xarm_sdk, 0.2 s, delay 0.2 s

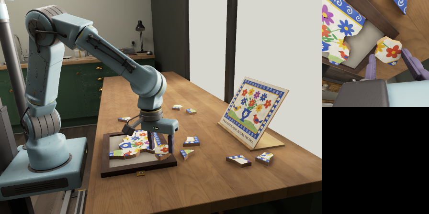R 449 -293 69, 1 0 -100, 77 -63 1, 53. Base. Camera 358 -933 397, 18 94 -30, 98 -20 -5
arm.set_servo_cartesian([448.9, -293.0, 69.2, 179.4, -0.2, 50.6])
arm.set_gripper_position(623)
base.move(0.0, 0.0, 0.0)

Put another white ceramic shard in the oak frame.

arm.set_servo_cartesian([399.3, -251.1, 55.4, 179.9, 0.1, 76.1])
arm.set_gripper_position(516)
